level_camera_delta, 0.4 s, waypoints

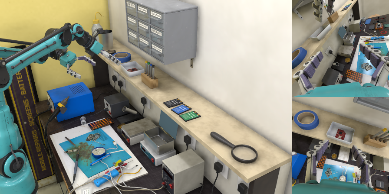R -189 578 1449, 59 71 40, 55 1 -83, 80. L -339 661 1511, 84 36 -42, -50 19 -84, 116. Camera 1035, -2 48 87, 100 4 0

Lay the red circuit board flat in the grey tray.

R473487470508485487500 L500500500500500500500
